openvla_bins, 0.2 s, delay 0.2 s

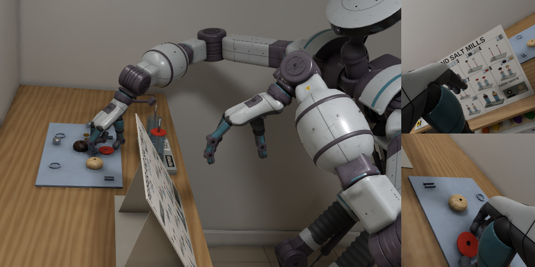R -315 55 1689, -13 90 42, -72 21 -66, 34, tips 24 20 139, 23 96 140, 8 54 93. L 89 49 1262, -13 90 42, 94 -2 33, 119, tips 22 14 152, 30 -130 154, 6 -130 154. Base. Camera 809, 13 -90 -42

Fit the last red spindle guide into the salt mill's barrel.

128 128 128 128 128 128 64 128 131 123 129 125 124 128 128 128 128 128 128 128 128 128 255 128 128 128 128 128 128 128 128 128 128 128 128
